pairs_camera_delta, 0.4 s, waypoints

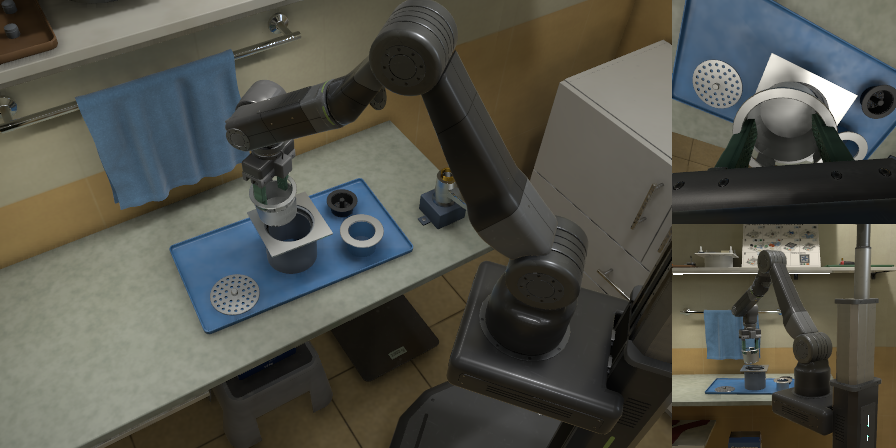R -130 -62 1331, 0 67 74, 55 -62 56, 58. Camera 1928, -1 -67 -75

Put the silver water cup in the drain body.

position x=+29 y=+10 z=+9 rotation rx=+0.0 ry=+0.3 rz=-0.1 grip=+7
